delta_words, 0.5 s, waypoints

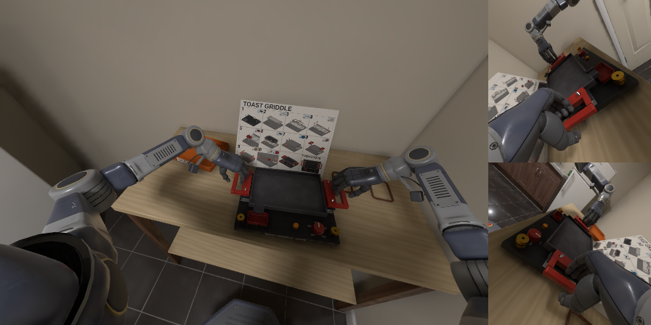R 369 542 373, -10 99 9, -98 -12 17, 38, tips 15 19 124, 21 72 125, 4 71 124, -13 74 121, -28 74 110. L -36 542 439, 13 99 4, -98 12 14, 37, tips 15 -19 125, 21 -72 125, 4 -70 124, -13 -74 121, -28 -73 109. Base. Camera 628, 0 71 70, 100 0 0

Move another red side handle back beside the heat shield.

R left 2 up 7 tipaway 0 open 8t500500501i499504500m500511502r500500500l501503499 L right 2 up 7 tipaway 0 open 7t500500500i499496500m500490502r500500500l500496500 B500500500
